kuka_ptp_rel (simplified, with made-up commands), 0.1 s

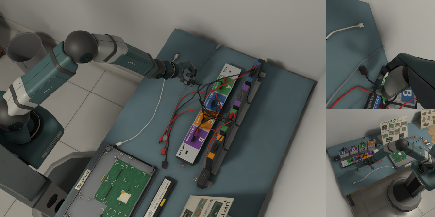R joints 35 54 95 -16 -45, 596 -385 71, 0 -51 -86, 100 -1 1, 10, tips 15 29 124, 15 65 125, 6 43 74. Torso joints 686. Base. Camera -116 -764 1431, 35 28 -89, 49 -87 -7

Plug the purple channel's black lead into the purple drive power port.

PTP_REL {A1 -0.15, A2 0.33, A3 -0.83, A4 1.16, A5 0.51}
GRIP(4.7)
SET_thumb({thumb_x 0.0, thumb_y 1.9, thumb_z 0.0})
SET_index({index_x 0.1, index_y -1.8, index_z 0.0})
